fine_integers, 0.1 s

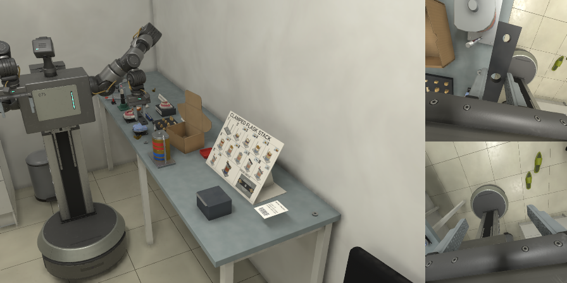R 345 -181 350, 0 0 -100, 0 -100 0, 110. L 358 369 222, 0 0 -100, -1 -100 0, 32. Base. Camera 2184 -117 1039, -79 39 -46, 45 89 -1
34476,-18147,34972,-31398,8,20,11000,35833,36855,22230,31409,-84,-57,3178,0,0,0

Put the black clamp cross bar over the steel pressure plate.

34213,-18176,35054,-31395,8,-20,11000,35594,36837,22456,31414,-84,-17,1684,4929,-3,-11
